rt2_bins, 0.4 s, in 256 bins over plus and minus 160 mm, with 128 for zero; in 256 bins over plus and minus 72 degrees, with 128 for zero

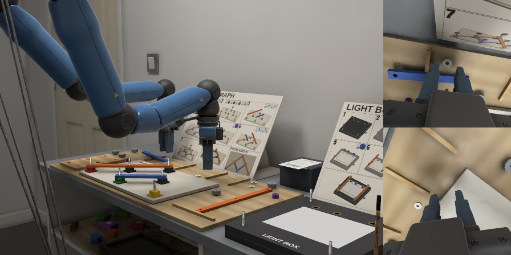R 524 -219 902, 0 1 -100, -70 -72 0, 28. L 623 119 885, 0 0 -100, -1 -100 0, 28. Base. Camera -429 -1256 1248, 64 75 -16, 76 -65 -1

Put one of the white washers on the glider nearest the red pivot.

0 161 62 119 128 128 128 178 128 128 128 128 128 128 180 128 128 128
